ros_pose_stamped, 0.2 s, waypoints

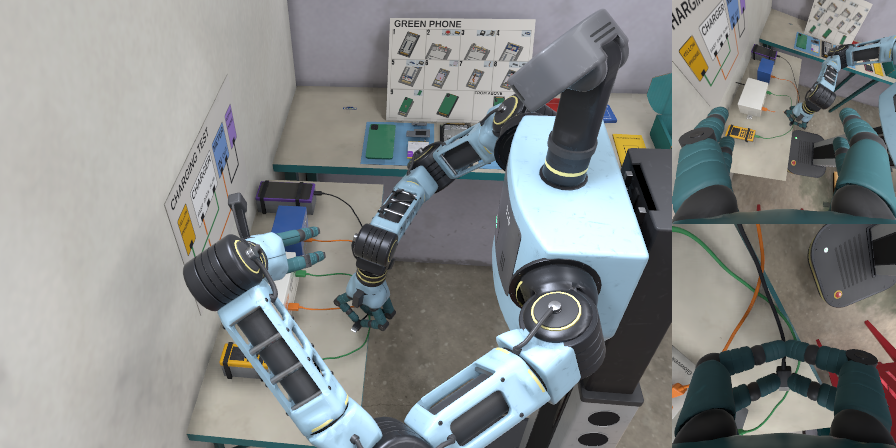R 363 -47 38, 12 6 -99, -89 45 -8, 0, tips 19 -4 110, 19 6 111, -19 11 108, -19 -11 108. L 475 133 427, -3 -75 -66, -96 -15 22, 112, tips 19 66 131, 19 -66 131, -19 -66 131, -19 66 131. Base. Camera 277 731 1077, 12 -71 -69, -99 -12 -5
right_pose: {position: {x: 0.3630, y: -0.0474, z: 0.0381}, orientation: {x: -0.525, y: 0.848, z: -0.005, w: 0.067}}
right_gripper: {position: 0.0000}
right_thumb: {thumb_x: 0.0186, thumb_y: -0.0040, thumb_z: 0.1098}
right_index: {index_x: 0.0186, index_y: 0.0064, index_z: 0.1107}
right_middle: {middle_x: -0.0186, middle_y: 0.0109, middle_z: 0.1081}
right_ring: {ring_x: -0.0186, ring_y: -0.0113, ring_z: 0.1081}
left_pose: {position: {x: 0.4752, y: 0.1330, z: 0.4270}, orientation: {x: 0.720, y: -0.556, z: 0.240, w: 0.338}}
left_gripper: {position: 0.1117}
left_thumb: {thumb_x: 0.0186, thumb_y: 0.0661, thumb_z: 0.1311}
left_index: {index_x: 0.0186, index_y: -0.0661, index_z: 0.1310}
left_middle: {middle_x: -0.0186, middle_y: -0.0661, middle_z: 0.1310}
left_ring: {ring_x: -0.0186, ring_y: 0.0661, ring_z: 0.1310}
base: {forward: 0.0000, left: 0.0000, turn_left: 0.000}

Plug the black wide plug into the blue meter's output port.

right_pose: {position: {x: 0.3722, y: -0.0734, z: 0.0538}, orientation: {x: -0.437, y: 0.889, z: -0.001, w: 0.137}}
right_thumb: {thumb_x: 0.0186, thumb_y: 0.0029, thumb_z: 0.1038}
right_index: {index_x: 0.0186, index_y: -0.0056, index_z: 0.1012}
right_middle: {middle_x: -0.0186, middle_y: 0.0024, middle_z: 0.1020}
right_ring: {ring_x: -0.0186, ring_y: -0.0028, ring_z: 0.1025}
left_pose: {position: {x: 0.4752, y: 0.1325, z: 0.4270}, orientation: {x: 0.720, y: -0.557, z: 0.240, w: 0.337}}
left_ring: {ring_x: -0.0186, ring_y: 0.0662, ring_z: 0.1310}
base: {forward: 0.0001, left: 0.0000, turn_left: 0.000}
